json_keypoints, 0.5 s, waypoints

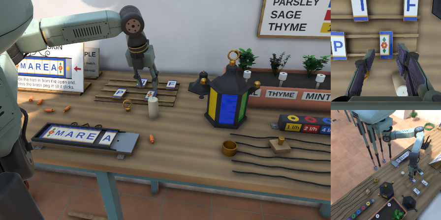R 748 -163 81, 26 -8 -96, -8 -100 6, 47. Base. Camera -25 -342 482, 82 12 -55, 13 -99 -3
{"arm": {"points": [716.6, -153.8, 196.6, 750.5, -129.7, 79.1, 745.1, -196.6, 83.1]}, "base": [0.0, 0.0, 0.000]}

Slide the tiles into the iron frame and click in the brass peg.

{"arm": {"points": [765.0, -169.0, 154.0, 767.5, -135.6, 34.0, 762.7, -202.6, 34.0]}, "base": [0.0, -0.2, 0.000]}
